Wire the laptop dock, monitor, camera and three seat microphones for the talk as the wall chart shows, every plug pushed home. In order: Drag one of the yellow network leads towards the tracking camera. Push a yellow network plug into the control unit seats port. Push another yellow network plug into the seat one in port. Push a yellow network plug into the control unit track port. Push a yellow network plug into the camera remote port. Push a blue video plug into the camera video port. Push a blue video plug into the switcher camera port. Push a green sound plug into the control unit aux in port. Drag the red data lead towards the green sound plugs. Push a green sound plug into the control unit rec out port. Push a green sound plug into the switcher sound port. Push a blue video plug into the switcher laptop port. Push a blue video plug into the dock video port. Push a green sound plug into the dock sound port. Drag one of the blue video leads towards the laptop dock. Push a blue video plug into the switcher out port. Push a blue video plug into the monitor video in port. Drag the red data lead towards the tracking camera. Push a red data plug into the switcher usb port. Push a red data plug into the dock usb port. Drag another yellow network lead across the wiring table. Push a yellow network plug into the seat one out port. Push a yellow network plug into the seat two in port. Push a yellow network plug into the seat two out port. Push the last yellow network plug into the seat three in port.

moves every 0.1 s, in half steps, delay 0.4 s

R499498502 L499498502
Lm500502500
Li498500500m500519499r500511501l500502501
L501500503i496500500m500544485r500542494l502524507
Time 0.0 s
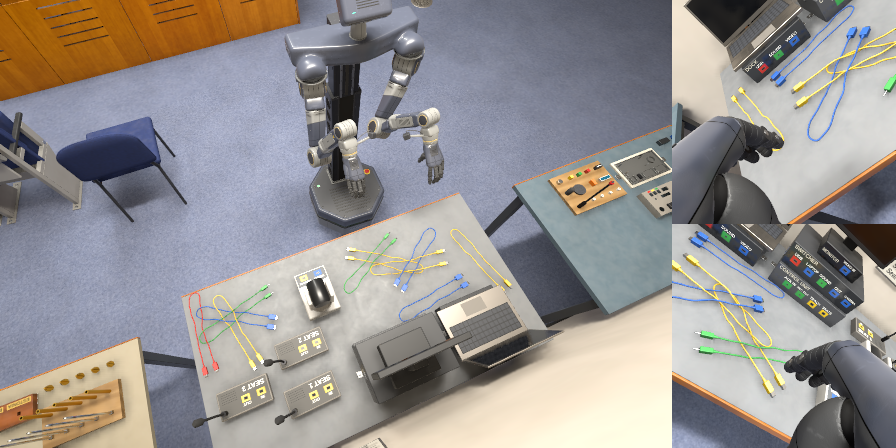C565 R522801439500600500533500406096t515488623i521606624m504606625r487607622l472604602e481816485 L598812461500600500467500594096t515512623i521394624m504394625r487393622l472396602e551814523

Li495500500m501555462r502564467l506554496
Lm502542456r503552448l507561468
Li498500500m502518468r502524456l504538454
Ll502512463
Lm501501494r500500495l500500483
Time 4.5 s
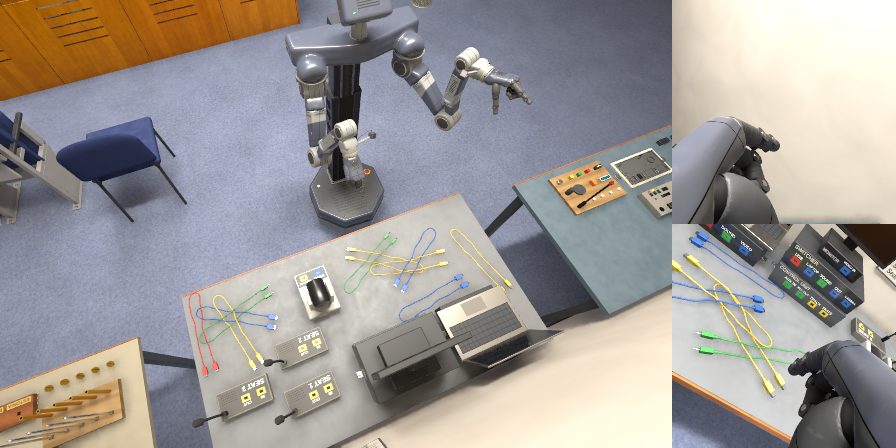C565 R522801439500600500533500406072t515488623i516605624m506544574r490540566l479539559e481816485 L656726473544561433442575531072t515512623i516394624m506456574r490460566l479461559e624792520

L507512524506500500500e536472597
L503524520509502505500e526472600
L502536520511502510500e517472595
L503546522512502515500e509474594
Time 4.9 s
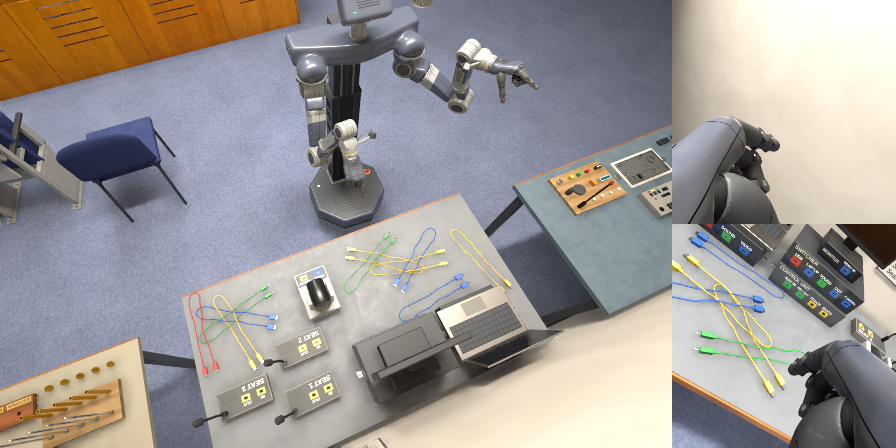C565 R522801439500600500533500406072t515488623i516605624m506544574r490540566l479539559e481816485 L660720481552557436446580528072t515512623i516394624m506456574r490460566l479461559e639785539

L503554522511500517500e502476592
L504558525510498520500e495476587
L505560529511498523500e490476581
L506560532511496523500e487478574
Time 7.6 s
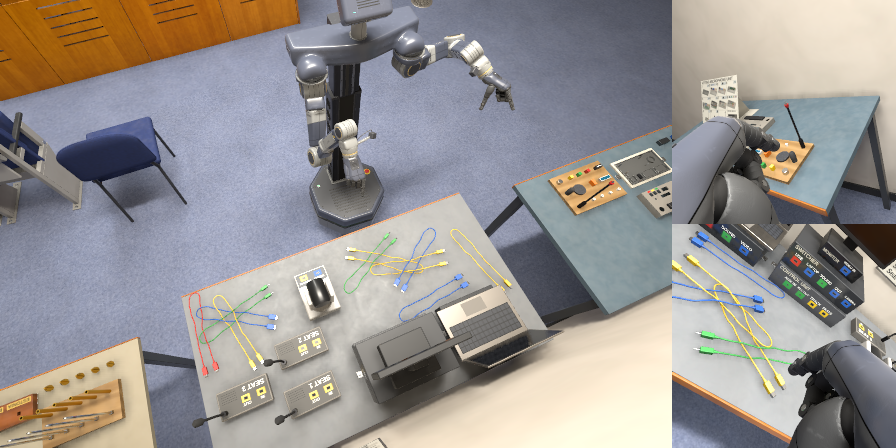C565 R522801439500600500533500406072t515488623i516605624m506544574r490540566l479539559e481816485 L663762504518588457412534534072t515512623i516394624m506456574r490460566l479461559e635767603

R390446487489528488500t500513500i500487500e396460501
R386444485489528488500t500514500i500487500e390454516
R384446487489528490500t500513500i500487500e383448531
R384448487489526490500t500510500i500489500e384446546
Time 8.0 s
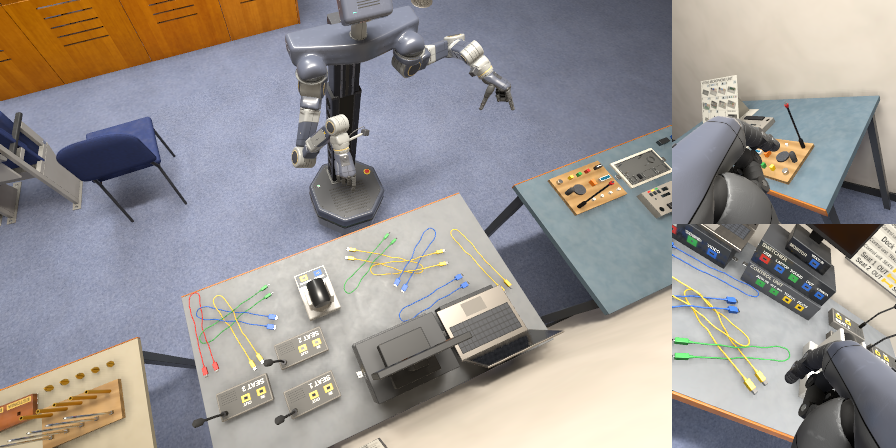C565 R508793437508600494517493402049t515503624i516590625m506544574r490540566l479539559e455807477 L663762504518588457412534534072t515512623i516394624m506456574r490460566l479461559e635767603

R386448485489526490500t500507500i500496500e391444561
R386448485486528491500t500501500i499497500e399440575
R386450487486530491500t500502500e425456575
R388452488484530490500t500506499i500492499m500500499r500501499e458482559
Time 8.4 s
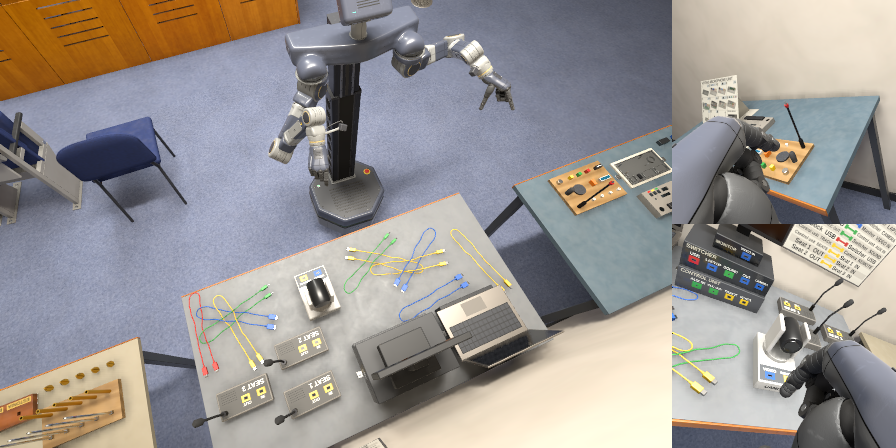C565 R488782434514598485498485401027t515517624i516575625m506544574r490540566l479539559e437799481 L663762505518588457412534534072t515512623i516394624m506456574r490460566l479461559e635767603

R392452487482532491500t500502500i500499500m500500501r500501500e481498542
R408460489483530494500m500500501e490504528
R439472493485524495500m500500501e495508520
R465486498487518495500
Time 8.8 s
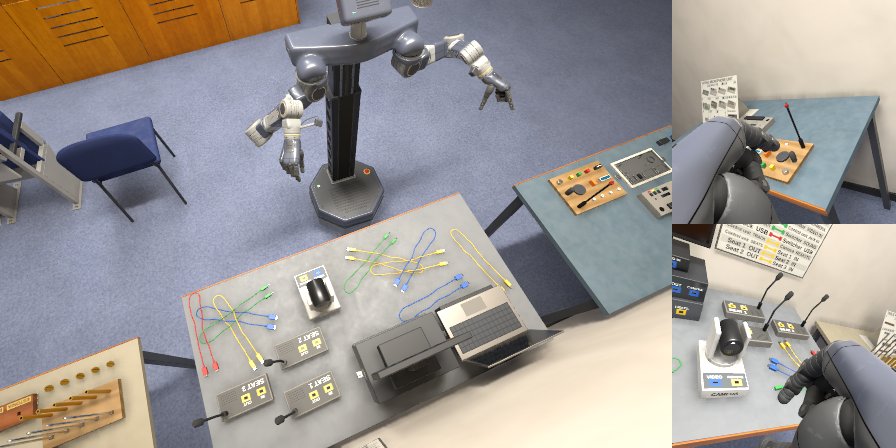C565 R460770430516594471473476407019t515523624i515570625m506543574r490540566l479539559e414787498 L663762505518588457412534534072t515512623i516394624m506456574r490460566l479461559e635767603

hold
hold
hold
hold
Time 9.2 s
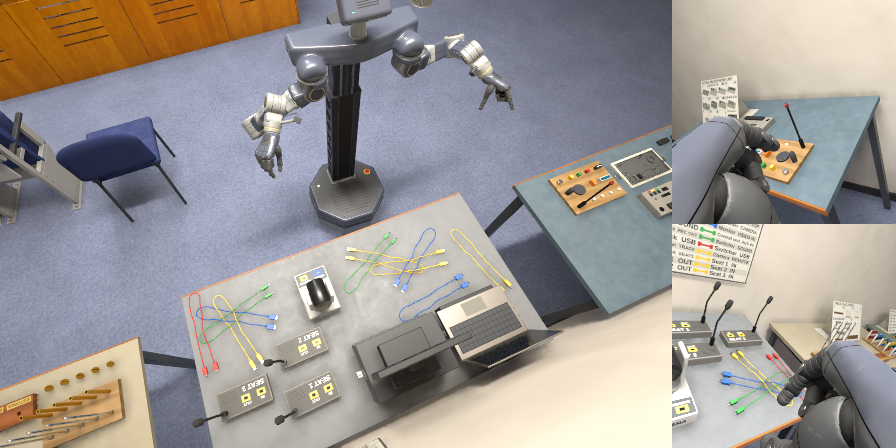C565 R444763427514590458456468416016t515525624i515569625m506543575r490541566l479539559e413788503 L663762504518588457412534534072t515512623i516394624m506456574r490460566l479461559e635767603

hold
hold
R499498504
hold
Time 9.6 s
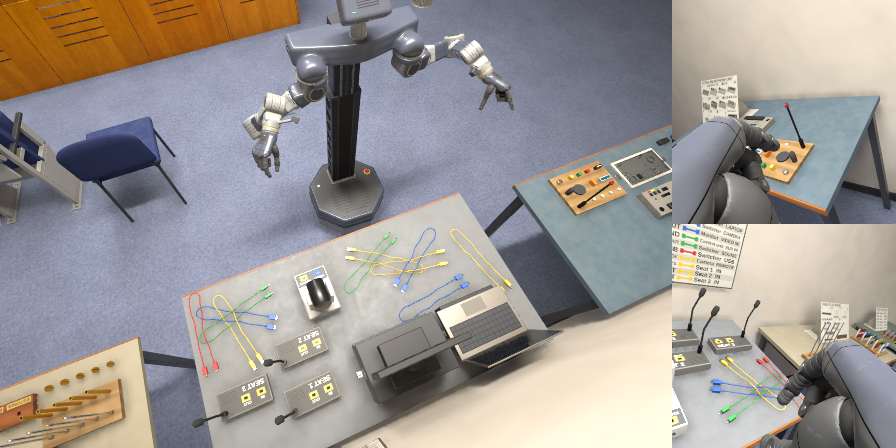C565 R442762427513588455452466419017t515524624i515569625m506543575r490541566l479539559e413789503 L663762504518588457412534534072t515512623i516394624m506456574r490460566l479461559e635767603

hold
hold
E496493
E483472
E466445
E455428
E458432
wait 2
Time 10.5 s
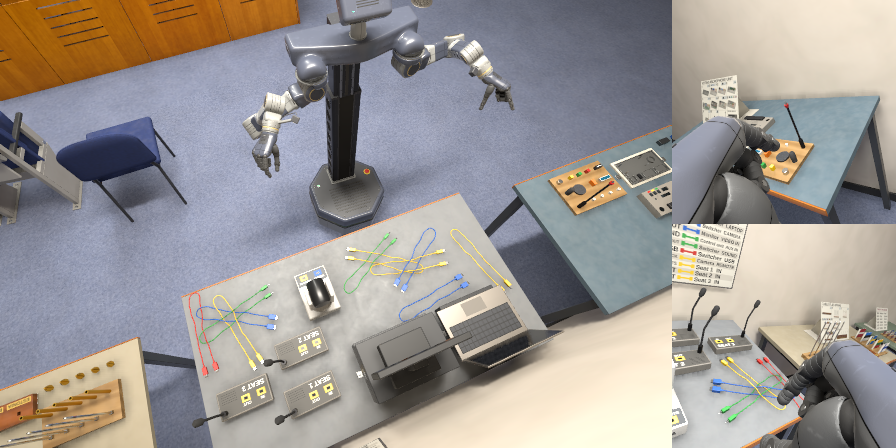C565 R442762427513588455452466419017t515524624i515569625m506543575r490541566l479539559e413789503 L663762504518588457412534534072t515512623i516394624m506456574r490460566l479461559e635767603

hold
hold
hold
hold
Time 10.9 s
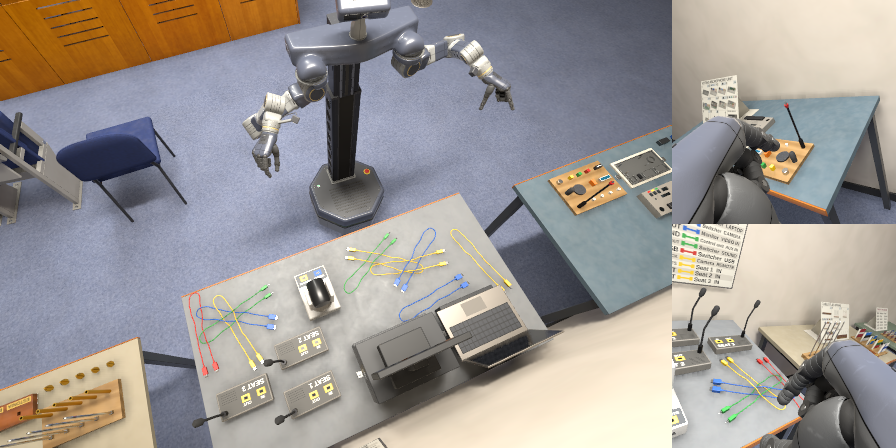C565 R442762427513588455452466419017t515524624i515569625m506543575r490541566l479539559e413789503 L663762504518588457412534534072t515512623i516394624m506456574r490460566l479461559e635767603

hold
B501499500
B505496500
B511490501
B518483502
R495504493 B526477503
B532472503
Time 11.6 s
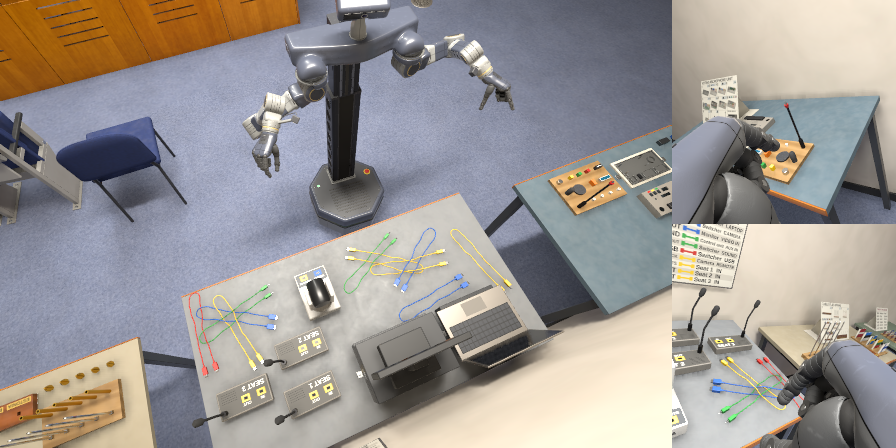C565 R442762427513588455452466419017t515524624i515569625m506543575r490541566l479539559e413789502 L663762504518588457412534534072t515512623i516394624m506456574r490460566l479461559e635767602

B538467503
B542462504
L500500498500498500500 B546459504
B548457505
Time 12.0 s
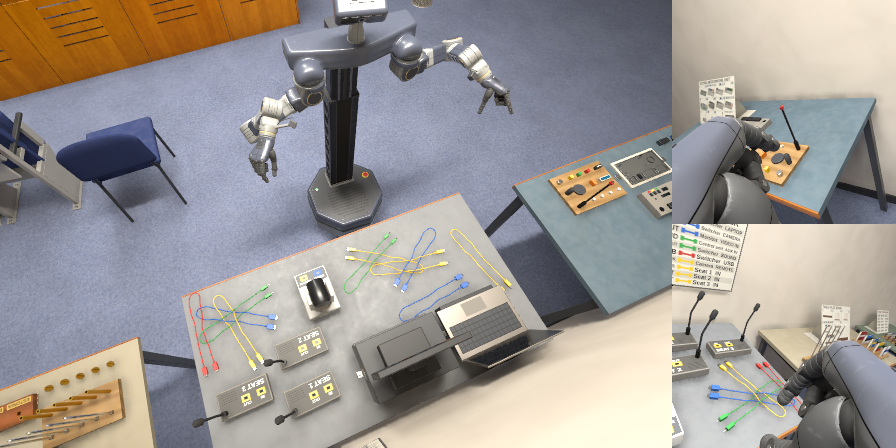C565 R440761419513588454453465419017t515524624i515569625m506543575r490541566l479539559e410789494 L660762497518588457412534533072t515512623i516394624m506456574r490460566l479461559e631767595

L496498499 B550455505
B551454505
B552455504
B550456504
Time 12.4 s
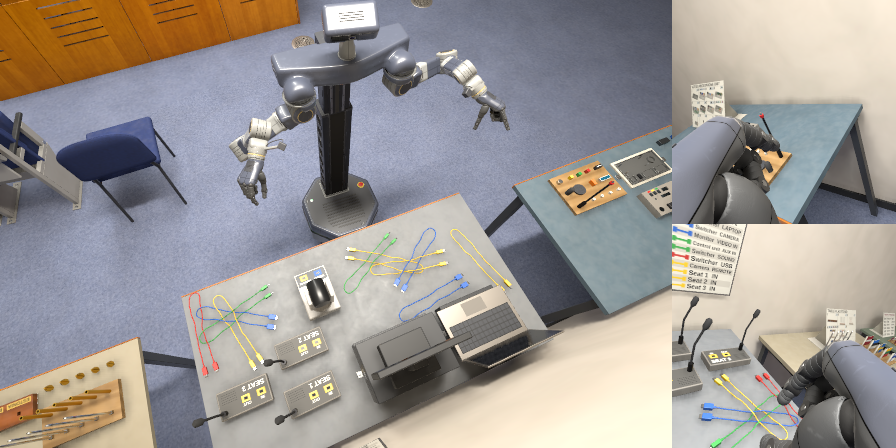C565 R432762394514588455454466418017t515524624i515569625m506543575r490541566l479539559e401789470 L652762476519588457412534532072t515512623i516394624m506456574r490460566l479461559e622767573

B548457505
B545460505
B541464504
B536468503
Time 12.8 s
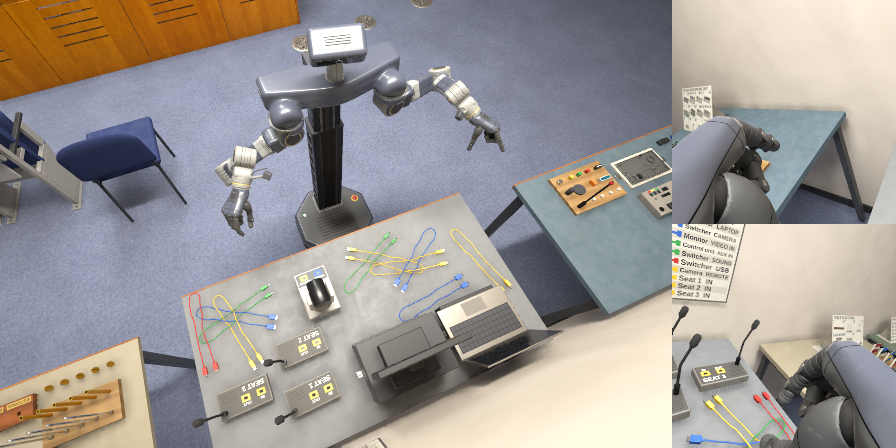C565 R423762365515588455455466418017t515524624i515569625m506543575r490541566l479539559e392789441 L641762449520588458411534530072t515512623i516394624m506456574r490460566l479461559e611767547

B530473503
B524479502
B517485501
B510491501
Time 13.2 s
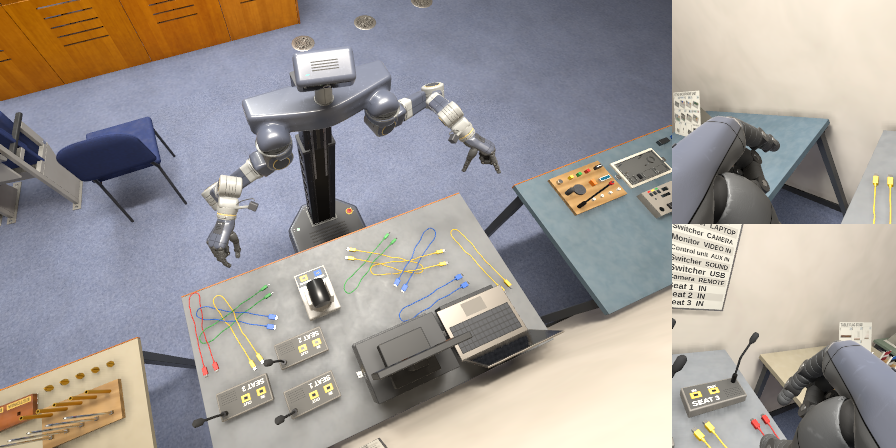C565 R415762339515588456456466417017t515524624i515569625m506543575r490541566l479539559e383789415 L633762426520588458411534529072t515512623i516394624m506456574r490460566l479461559e601767524

hold
hold
hold
hold
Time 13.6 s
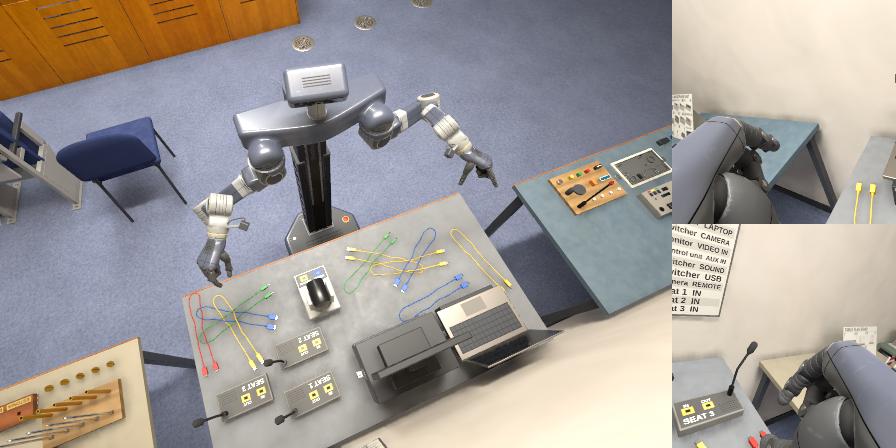C565 R411762325516588456457466417017t515524624i515569625m506543575r490541566l479539559e379789400 L628762413521588458411534529072t515512623i516394624m506456574r490460566l479461559e596767511

hold
hold
hold
hold
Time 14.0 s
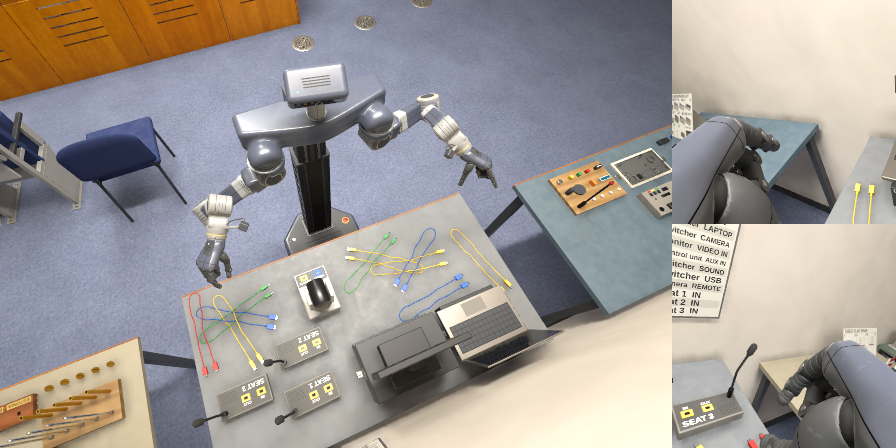C565 R412761325516588455457465417017t515524624i515569625m506543575r490541566l479539559e378789399 L628762414520588458410534528072t515512623i516394624m506456574r490460566l479461559e595767510

hold
E502504
E511524
E525553
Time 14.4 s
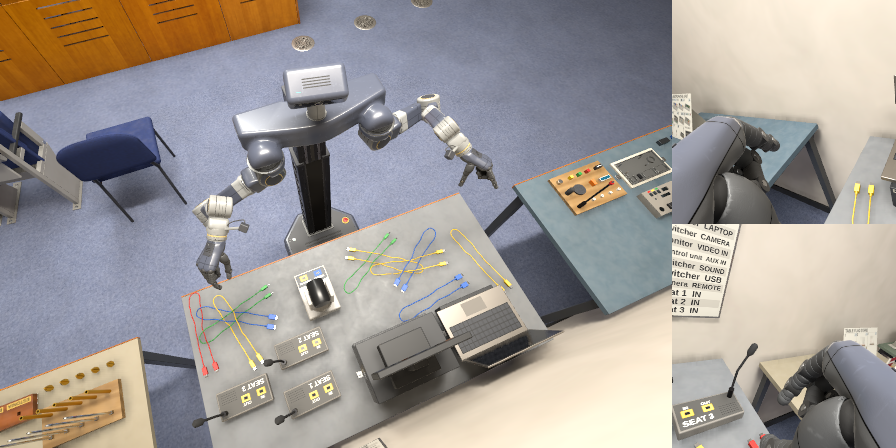C565 R412762324516588456457466417017t515524624i515569625m506543575r490541566l479539559e379789399 L628762413520588458410534528072t515512623i516394624m506456574r490460566l479461559e596767510

E538580
E542589
E535574
E521545
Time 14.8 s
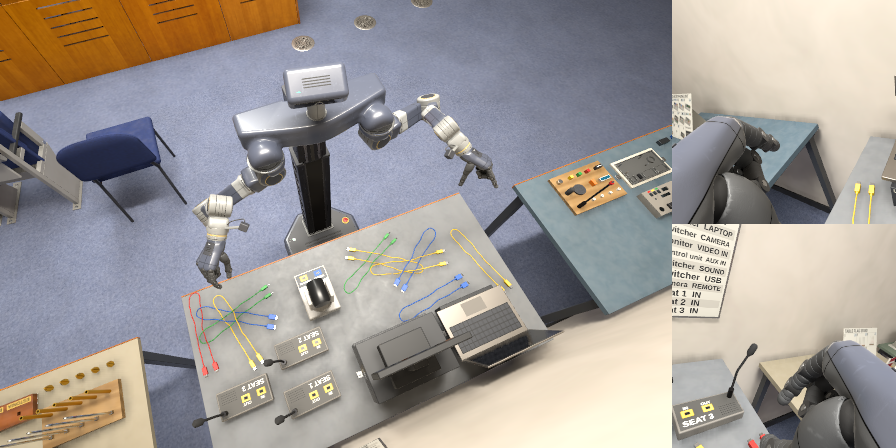C565 R412762324516588456457466417017t515524624i515569625m506543575r490541566l479539559e379789399 L628762413520588458410534528072t515512623i516394624m506456574r490460566l479461559e596767510

hold
hold
hold
R499500502
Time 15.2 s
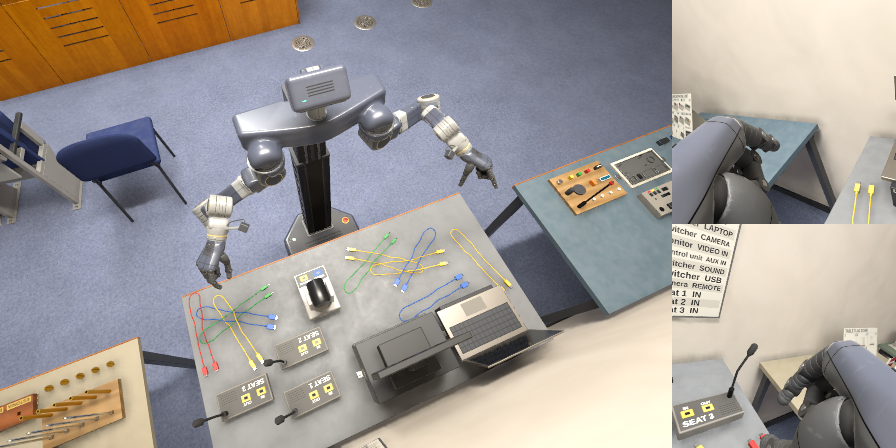C565 R412762324516588456457466417017t515524624i515569625m506543575r490541566l479539559e379789399 L628762413520588458410534528072t515512623i516394624m506456574r490460566l479461559e596767510

hold
hold
hold
hold
hold
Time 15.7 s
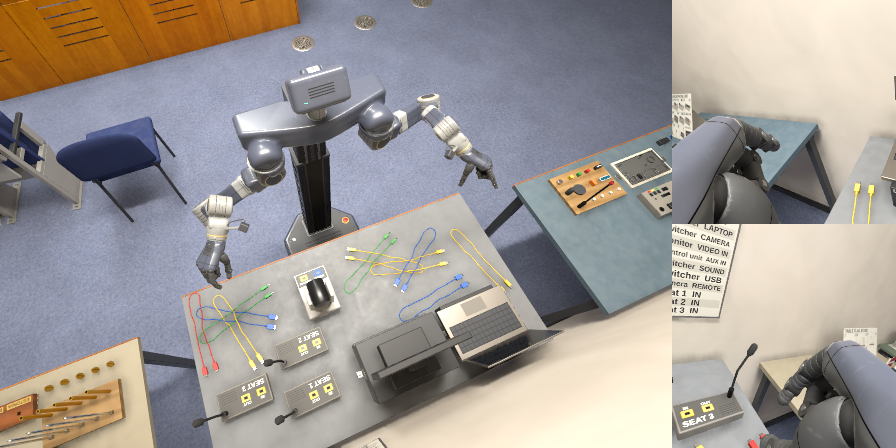C565 R412762324516588456457466417017t515524624i515569625m506543575r490541566l479539559e379789399 L628762413520588458410534528072t515512623i516394624m506456574r490460566l479461559e596767510

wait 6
L487498495500510500500t500494502i500506502e503516486
L472502484502520501500t500488501i500511501e509538473
L452522469506532502500i500512501e510562459
L437542459510542502500t500490499i500511496e508578445
L427558452512548503500t500492495i500512489e500568452
L419566449514550502500t500489489i500513483
L417570450513550501500t501488484i501511486
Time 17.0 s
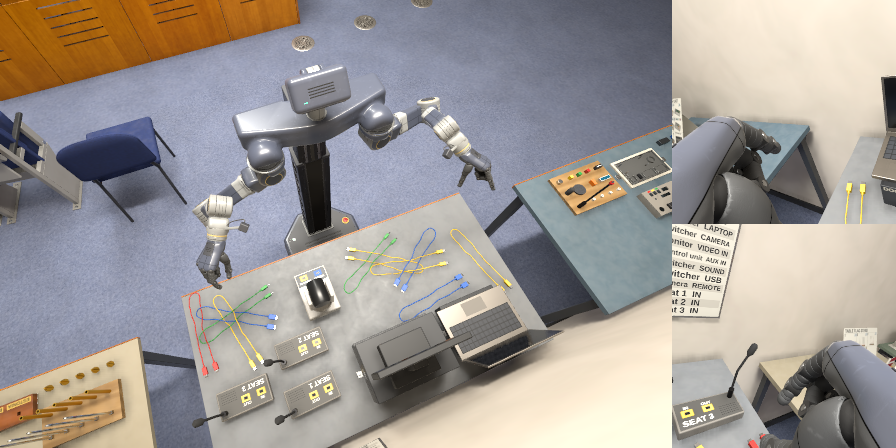C565 R412762324516588456457466417017t515524624i515569625m506543575r490541566l479539559e379789399 L625762411517589457413534535063t515507625i516400626m506456574r490460566l479461559e596771507

L417574450513548499500t501489487i501510493
L417576450513548499500t501488492i501510498e497528471
L417576450512548496500t500490497i501511500e499524471
L418578453512548496500t501489499i501505500e501524466
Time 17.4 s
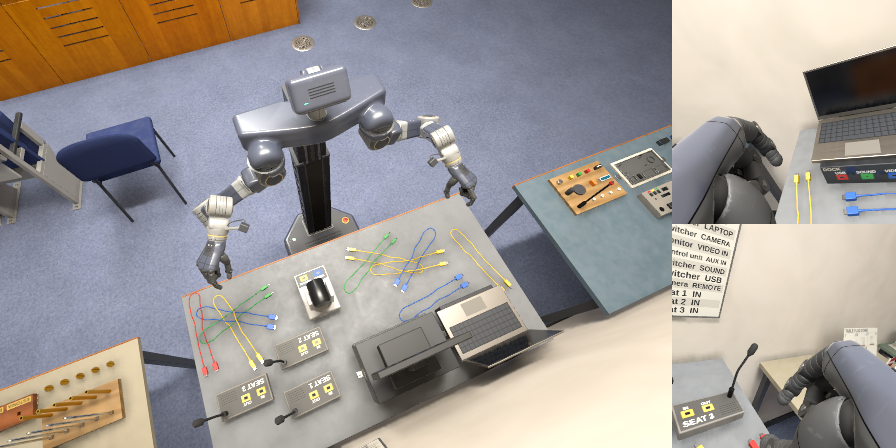C565 R412762324516588456457466417017t515524624i515569625m506543575r490541566l479539559e379789399 L607776399500593464433527569037t516491617i516421612m506456574r490460566l479461559e597787496

L419580456512548496500t500495500i500501500e502522460
R499498502 L421580456511546494500t500497498i501506497m500500499r500499499l500500499e503520456
L421582456509546493500t500503500i500502500m499500500r500499500l500499500e503518451
L420582458508546492500t500499500l500500501e502516447
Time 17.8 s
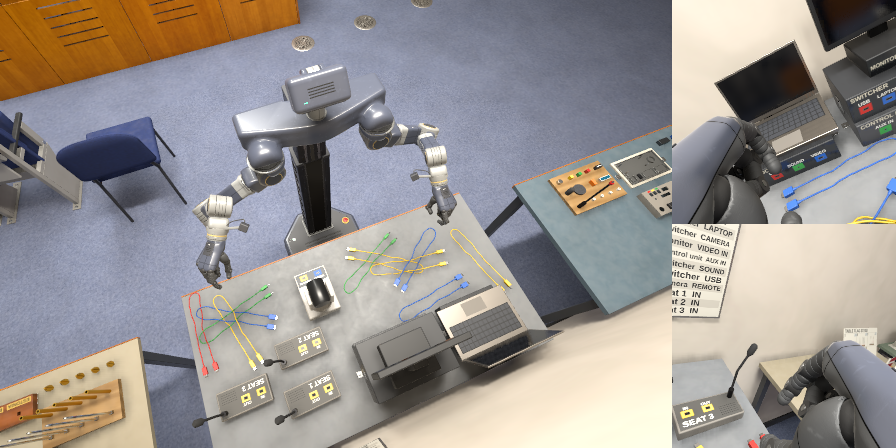C565 R412762324516588456457466417017t515524624i515569625m506543575r490541566l479539559e379789399 L589793389490596475463520591017t517477607i517433608m506456574r490460566l479461559e596792489

L420584458508544490500t500497499i500503499l500500501e502514442
L422586459506544490500t501486495i502513494m500500497r500500497l500500498e500514437
L423590462506544490500t500498499i500502499m501500500r500501500l501500500e498514436
L428592466506542492500t500502501i499496502e494514437
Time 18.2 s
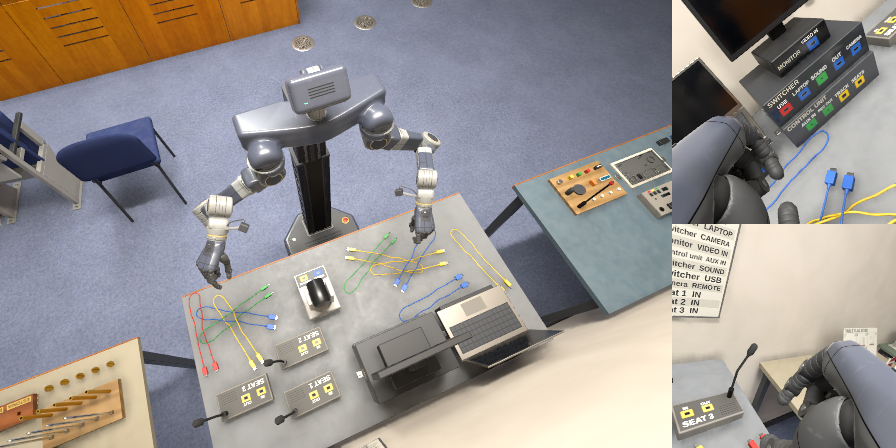C565 R412762324516588456457466417017t515524624i515569625m506543575r490541566l479539559e379789399 L571811379488599488498512599012t517474606i518436607m506456574r490459566l479461559e597796479

L431594467504540491500t500506503m500500502l500500501e489514437
L440596473502538490500e485514442
L450596479501534492500e481514451
L469578487500522496500e482514469
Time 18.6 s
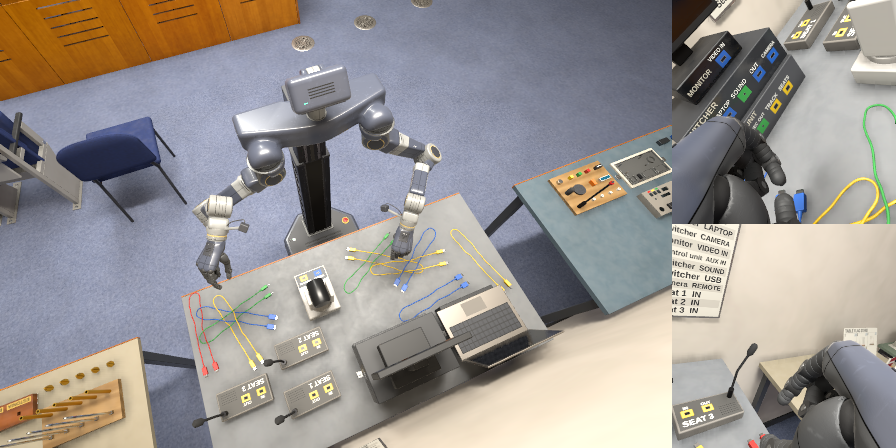C565 R412762324516588456457466417017t515524624i515569625m506543575r490541566l479539559e379789399 L556828371493600496528506596000t517465603i519444604m506457572r490460565l479461558e597798468

L485556494499512497500
L498528499498506499500
hold
hold
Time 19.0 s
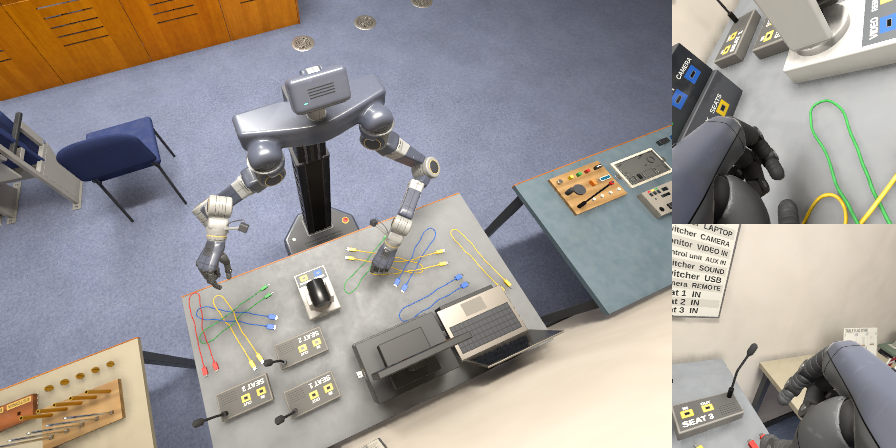C565 R411762324516588456457466417017t515524624i515569625m506543575r490541566l479539559e379789399 L543849365499600500554500584009t517471606i518436608m506457574r490460566l478461559e594801455

hold
hold
hold
L501500503
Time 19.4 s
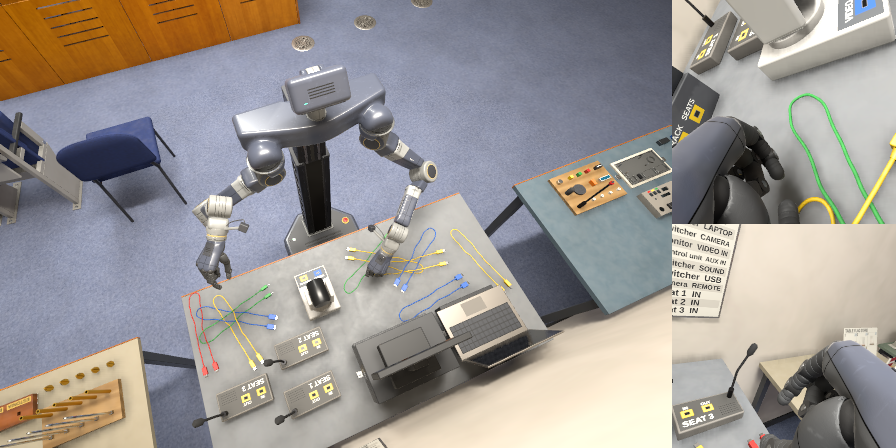C565 R411762324516588456457466417017t515524624i515569625m506543575r490541566l479539559e379789399 L541857364500600500559500580009t517471606i518436608m506457574r490460566l478461559e592803453

L503500503
hold
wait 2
L502526496
L503552493
